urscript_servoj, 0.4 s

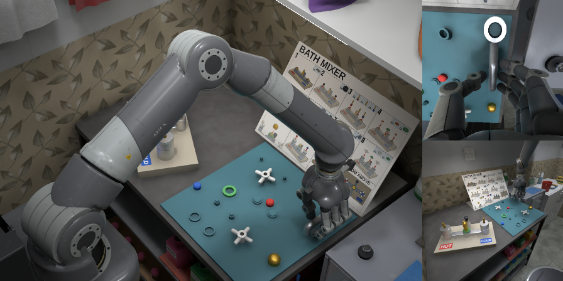R joints -6 57 -28 89 21 51 43, 653 -137 59, 0 1 -100, -5 -100 -1, 22, tips 0 -25 176, 30 22 178, 0 21 178, -30 21 178. Torso joints 878. Base. Camera -219 -719 1343, 47 53 -71, 75 -66 0
servoj([-0.1053, 0.9862, -0.4829, 1.5466, 0.3744, 0.8870, 0.7487])
rq_move(218)
set_thumb([0.000, -0.025, 0.176])
set_index([0.030, 0.022, 0.178])
set_middle([0.000, 0.021, 0.178])
set_ring([-0.030, 0.021, 0.178])
set_torso([0.878])
set_base([0.000, 0.000, 0.0000])

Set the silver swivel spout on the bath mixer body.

rq_move(255)
set_thumb([0.000, -0.018, 0.176])
set_index([0.030, 0.016, 0.178])
set_middle([0.000, 0.014, 0.178])
set_ring([-0.030, 0.014, 0.178])
set_base([0.000, 0.000, -0.0002])
